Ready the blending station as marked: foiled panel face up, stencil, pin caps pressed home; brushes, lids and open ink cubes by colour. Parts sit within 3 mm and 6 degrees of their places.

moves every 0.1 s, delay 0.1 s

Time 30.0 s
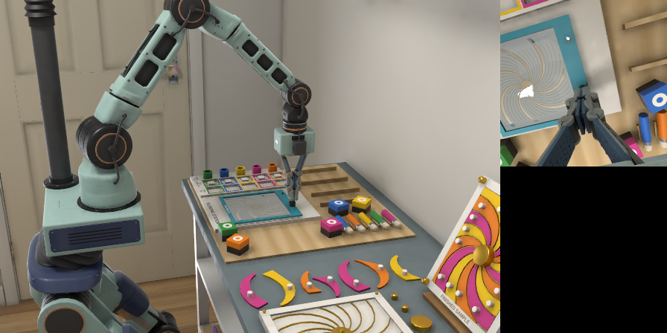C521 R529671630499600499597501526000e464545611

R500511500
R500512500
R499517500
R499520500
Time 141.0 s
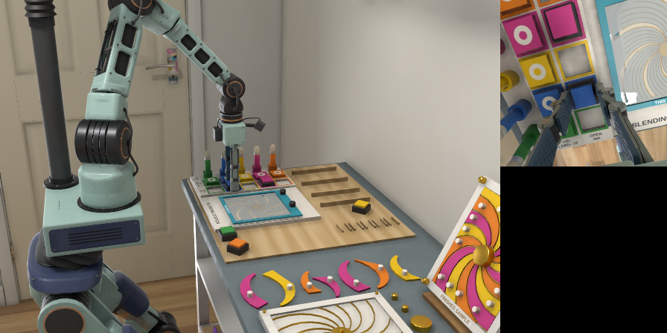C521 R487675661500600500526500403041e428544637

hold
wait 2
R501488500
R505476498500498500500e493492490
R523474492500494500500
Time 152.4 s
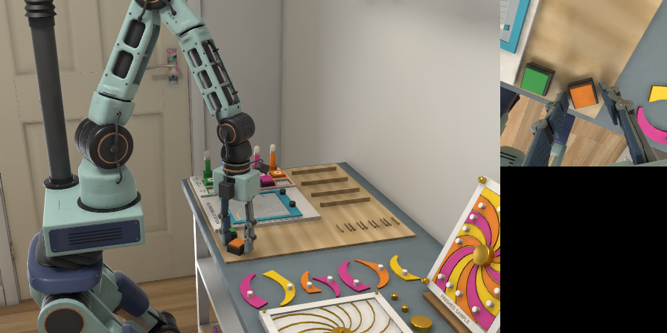C521 R491678577500600500582500443049e449535601

hold
hold
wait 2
R501487502
R503475507500502500500
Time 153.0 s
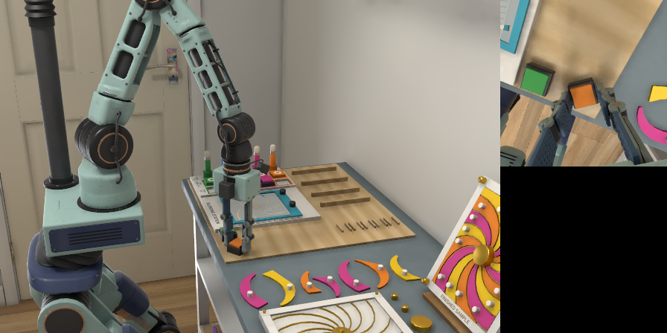C521 R492675577499600500582500443039e446534600

R508476527500506500500
R516483548500510500500e486500518
R520490561500512500500e495506529
R520495563500513500500
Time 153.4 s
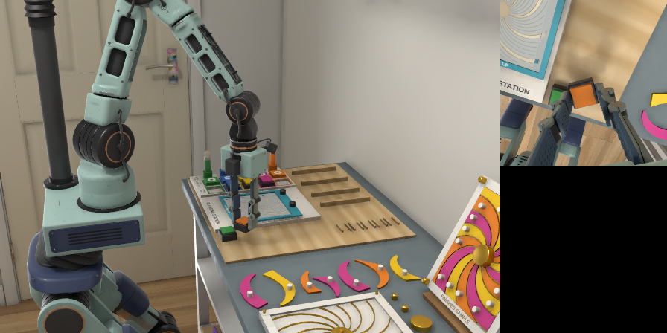C521 R498667595500600499574500432039e439533607

R520498562501513500500
R521498564501513500500
R522498564501513500500
R521497563501513500500e504520537
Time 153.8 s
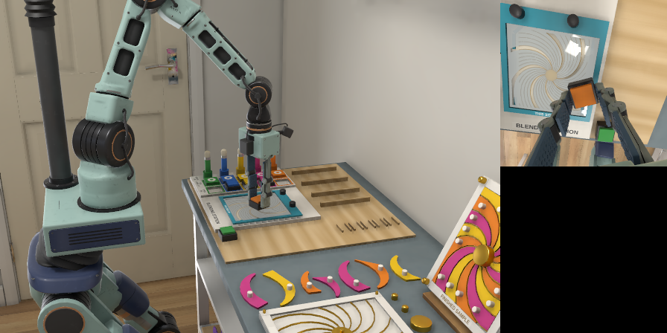C521 R508666623499600499559499419039e441539623

R521497562501514500500
R521497564501514500500
R521498562501513499500
R521498562501513499500
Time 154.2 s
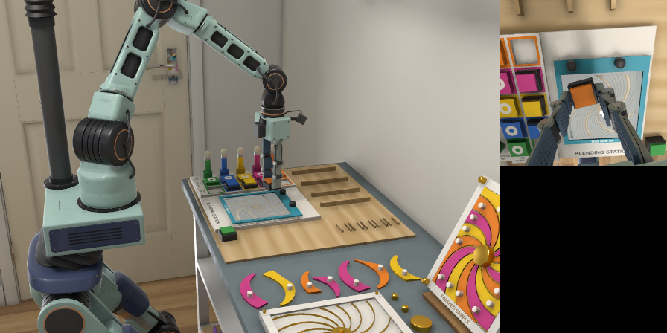C521 R517665650499600499541499409039e443550638

R519502556501511500500e509529528
R517506548501510500500e510529525
R511515529501507499500
R505521512
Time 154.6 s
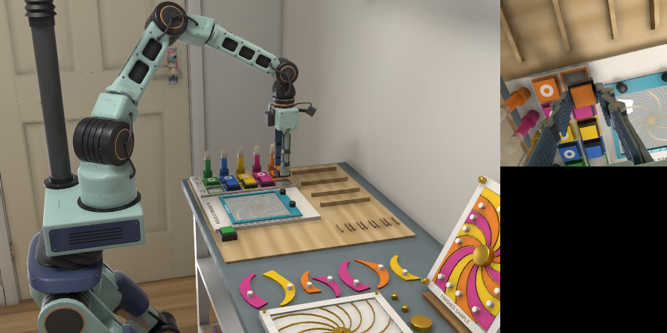C521 R524668671499600498527499404039e448562649

R502515502
hold
hold
hold
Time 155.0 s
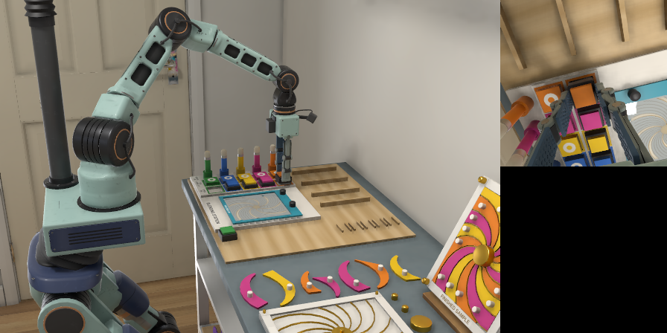C521 R525672671499600499527499404039e449564650

hold
hold
R500503500
R500506500
R500507500
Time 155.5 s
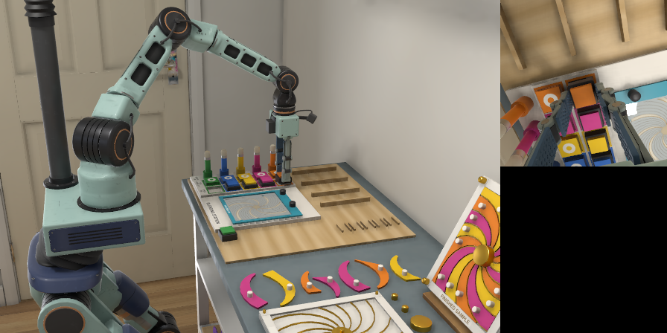C521 R525673671500600499527499404039e449564650

R500506500
hold
hold
hold
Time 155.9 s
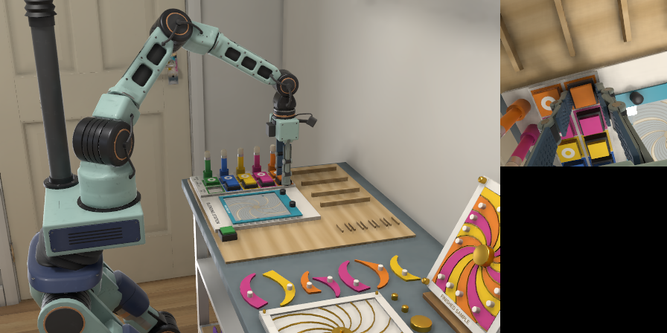C521 R525675671500600499527499404039e449565650

R500500500500500500504
hold
hold
hold
